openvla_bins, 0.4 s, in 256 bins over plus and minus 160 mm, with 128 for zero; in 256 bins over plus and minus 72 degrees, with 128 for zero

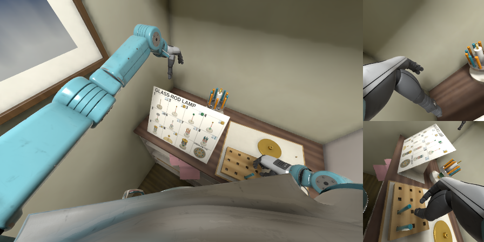R 339 215 528, 0 57 82, -49 -72 50, 8, tips 15 30 125, 16 63 125, 7 44 74. L -29 -259 602, 10 47 88, -47 80 -38, 96, tips 15 12 123, 21 -106 124, 4 -106 125. Base. Camera 701, 0 -57 -82

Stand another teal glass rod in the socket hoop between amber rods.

126 133 131 128 128 128 21 128 128 128 128 128 128 128 128 128 128 128 128 128 128 128 255 128 128 128 128 128 128 128 128 128 128 128 128
